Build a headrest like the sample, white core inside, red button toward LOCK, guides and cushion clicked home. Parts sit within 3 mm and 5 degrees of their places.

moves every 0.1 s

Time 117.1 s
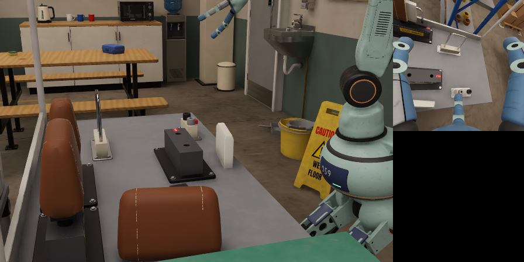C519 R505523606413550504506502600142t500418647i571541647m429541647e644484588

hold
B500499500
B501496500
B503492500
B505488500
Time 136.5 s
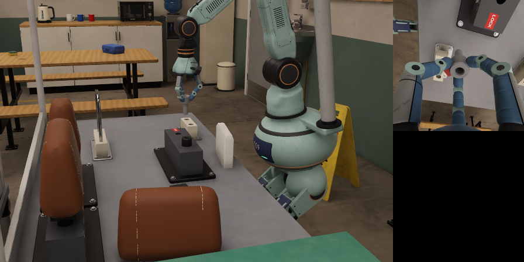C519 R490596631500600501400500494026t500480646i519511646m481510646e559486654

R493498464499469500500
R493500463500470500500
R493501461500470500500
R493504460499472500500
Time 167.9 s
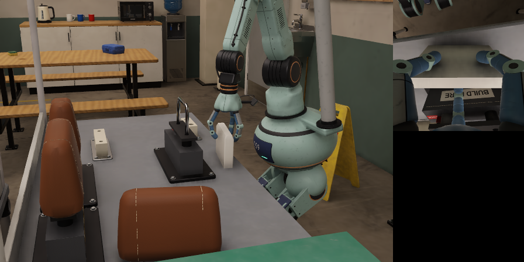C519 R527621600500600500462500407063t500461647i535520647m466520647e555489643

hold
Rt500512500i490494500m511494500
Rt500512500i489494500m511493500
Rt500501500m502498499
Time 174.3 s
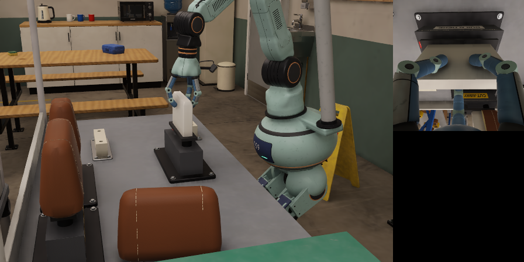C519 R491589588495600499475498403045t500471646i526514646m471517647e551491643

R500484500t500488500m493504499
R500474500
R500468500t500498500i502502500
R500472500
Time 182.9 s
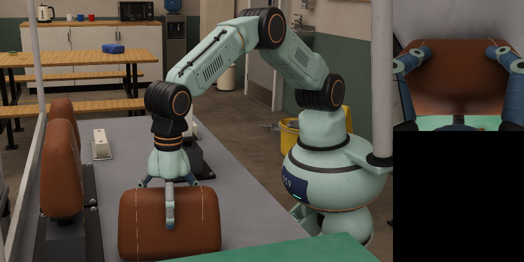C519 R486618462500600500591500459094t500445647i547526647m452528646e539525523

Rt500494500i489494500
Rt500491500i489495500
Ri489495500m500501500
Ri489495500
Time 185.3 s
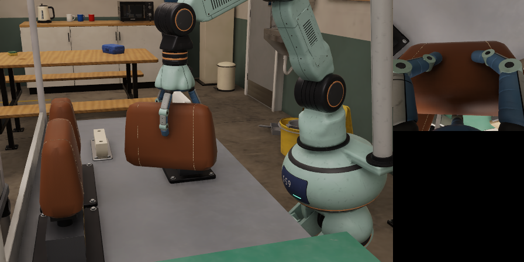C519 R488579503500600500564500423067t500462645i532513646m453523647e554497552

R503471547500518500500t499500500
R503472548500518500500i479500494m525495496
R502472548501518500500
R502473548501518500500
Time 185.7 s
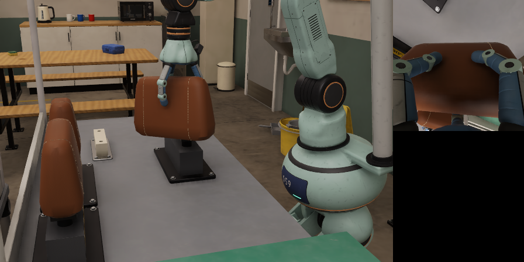C519 R489567524500600499541500409067t500462645i531513646m453523647e564490562

R502475548501518500500t500499500i480500494
R502475550501518500500m525496496
R503476550500517500500i479500494m526495496
R503478551500517500500t500503500i483495495m522491497
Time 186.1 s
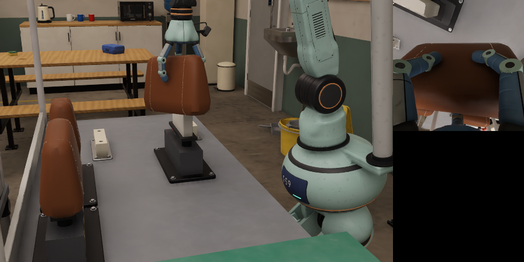C519 R490557545500600499515499401068t500461645i532514646m453523647e572487569

R503479552501516499500
R502480552501515500500
R502483552501515500500t500503499i482496495m522493497
R503486554501514500500i481497495
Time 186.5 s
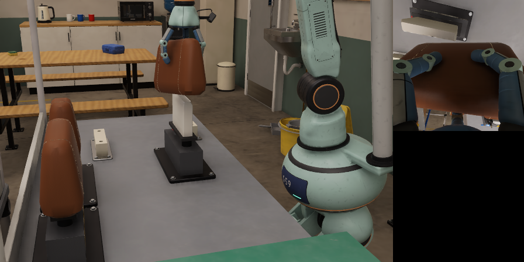C519 R491549568500600499492499400067t500462646i533512646m454522647e577485571

R503491555501512500500
R502500549501510500500i481498495
R502510540501508500500
R501516528501505500500
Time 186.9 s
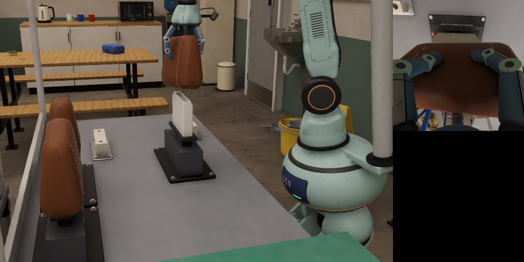C519 R493551587500600499478499402067t500462645i532512646m454522647e577485571

R500517514501503500500
R500513504501502500500
hold
Ri481499495
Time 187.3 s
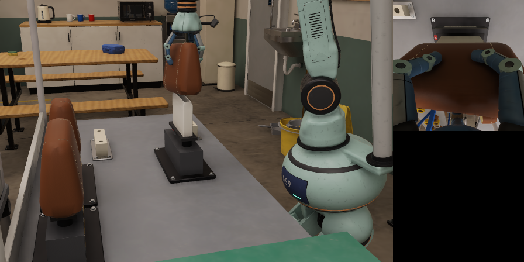C519 R492555589500600500476500403067t500462645i532512646m454522647e576485571

R500499500
hold
R500499499501500500500
R500499497502501500500
R500500495503501500500
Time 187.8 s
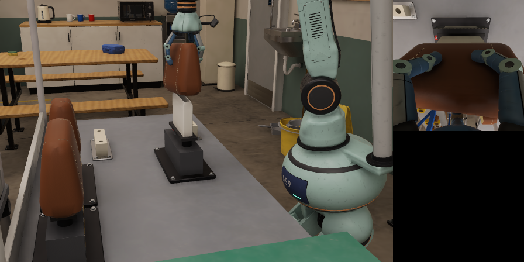C519 R492555589500600501476501403067t500462645i532512646m454522647e576485571

R501501494505502501500
R500500492506502501500
R500500492507502501500i480499495
R500500493506502500500
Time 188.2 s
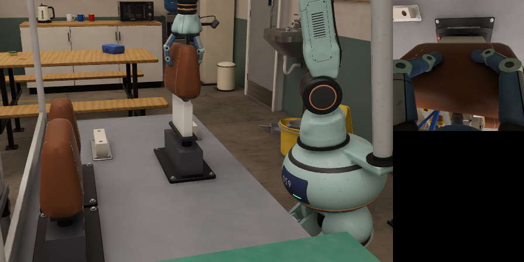C519 R493556586500599510473510404067t500462645i532513646m453522647e578485571

R501500494504502500500
hold
R500499499501500501500
R500499500
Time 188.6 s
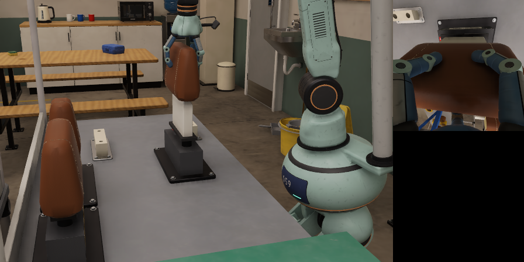C519 R493556584500599514471513405067t500462645i532513646m453522647e578485571

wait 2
Rm523494496
R500500500
R500503500501500499500
R500507500i480499494
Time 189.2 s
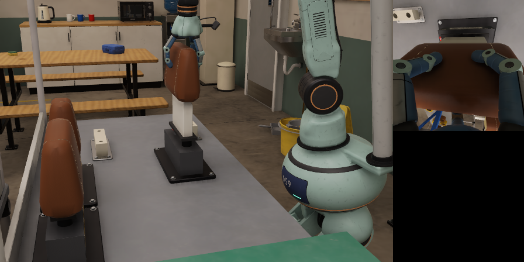C519 R493557585500599515471514405067t500462645i532513646m454523647e578485571

R500511499501500499500
R501513500
R502516500
R502520500t500502500
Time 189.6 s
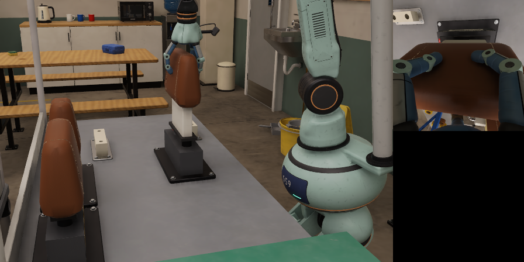C519 R493562585501599516471515405067t500462645i531512645m453523646e577485571

R502531500i481501496
R501535501
R502534500
R501533500t500501499
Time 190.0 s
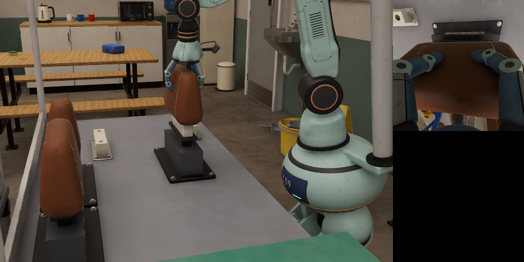C519 R494577585501599516471515405069t500462646i532513646m451525646e574486571

R500525500i479501494
R500517500
Rm526490497
R501502500t500501500i479502495
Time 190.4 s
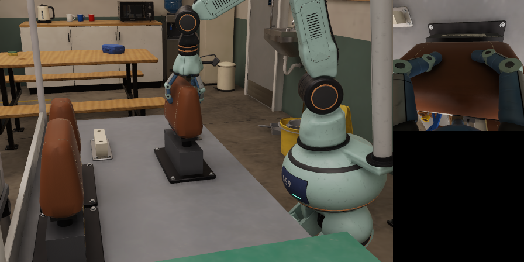C519 R494585585501599516471515405071t500462645i532513646m449526646e571487571

hold
R500499500
Ri478503495
Ri478503494
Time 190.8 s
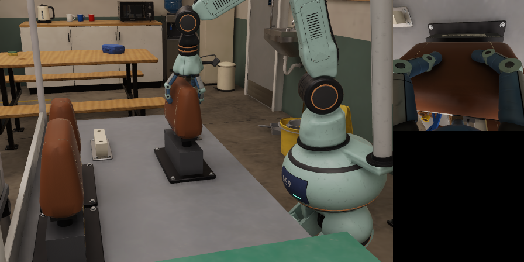C519 R494585585501599516471515405072t500462645i533513646m447527647e571487571

Rt500508498i470499489m540481491
R499501501499501500500t500512497i465496486m546478488
R499503501498501500500m544479489
R500504501i465497486m543480490
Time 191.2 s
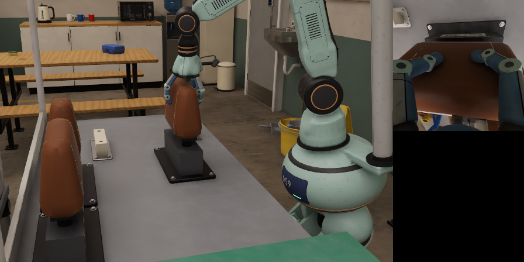C519 R494586585502599514470514405071t500463645i532512646m447526646e570487571

R500507500
R500511500t500510497
R501514500i466499487m544481490
R501517501t500513497i471489488m544480490
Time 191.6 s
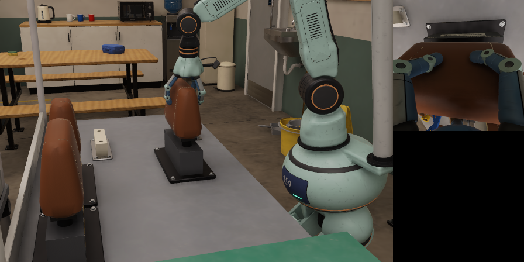C519 R494587585500599514471513405070t500464645i530510644m445525646e570487571

R501517501t500512497
Ri473492489
R501515501i475496490
hold
hold
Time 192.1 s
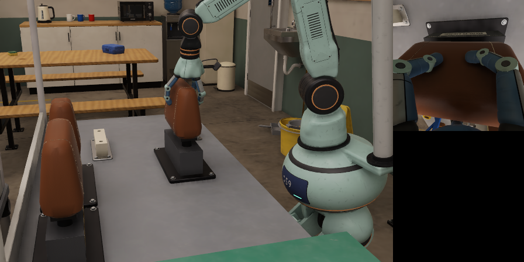C519 R494588585498599515470513406067t500464644i527504643m445525645e571487571

R501509501
R501503501
R501497501
R501493501
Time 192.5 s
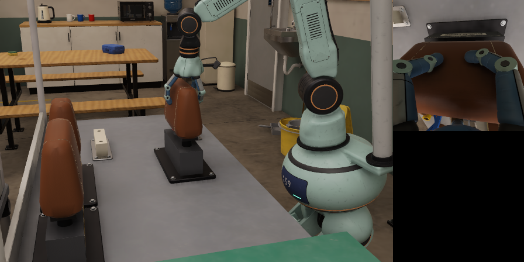C519 R494587585500599514470513406065t500465645i527504643m446527645e571487571

R501494500
R501496500i475498490m542478491
hold
hold
R501501500
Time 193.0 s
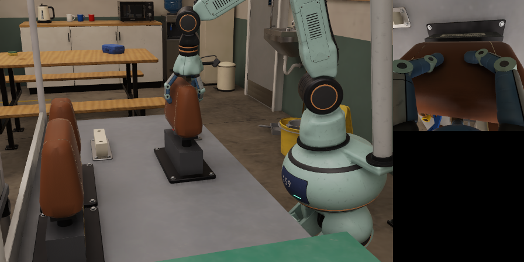C519 R494586585501599514470513406065t500465645i526504643m446527645e571487571

R501504500t500508497i484495493m533482495
Rt500503499i494500498m511494500
Rt500499500i501501500m499501500
Rt500497500i503503500m498502500
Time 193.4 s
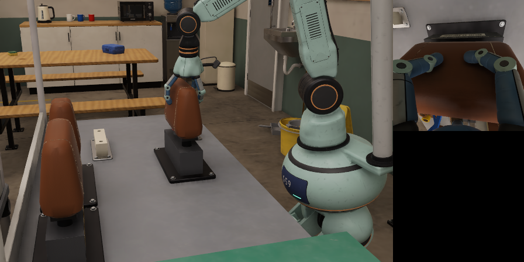C519 R494587585501599514470513406067t500464645i527503643m444527645e571487571

R500498500t500495500i505503500m497502500
R499494500t500478501i527519503m489509501
R499487500t500464501i534529503m484513501
R500477500t500472501i529526502m489510501
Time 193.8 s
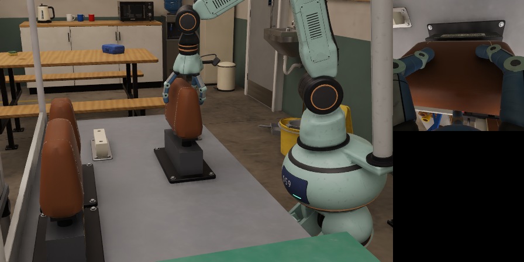C519 R494584585501599514470514405109t500442647i549520647m432536646e572487571

R501469500t500485500i515516500
R500463500m501500500
R499461500i501503500m504498500
R500463500m506497500
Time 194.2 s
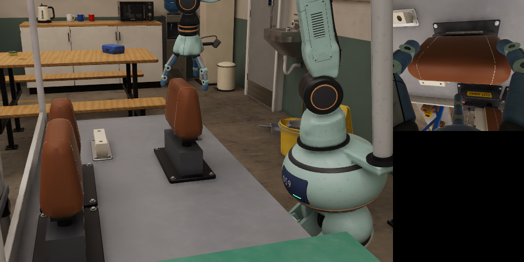C519 R494569585501599514471514405135t500427647i563536647m430540647e577485571

R500467500m507497500
R500475501
R500484501
R500492500
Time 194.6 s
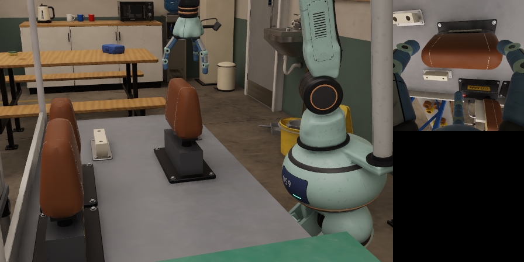C519 R494557585501599514471514405130t500427647i563536647m437537647e579485571

hold
hold
hold
hold
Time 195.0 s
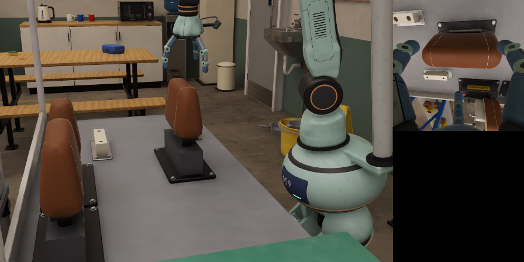C519 R494557585501599514471514405130t500427647i563536647m437536647e579485571

hold
hold
hold
hold
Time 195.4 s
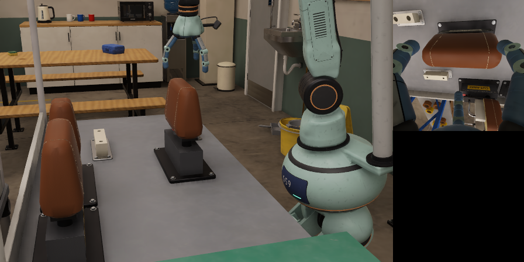C519 R494557585501599514471514405130t500427647i563536647m437536647e579485571

done
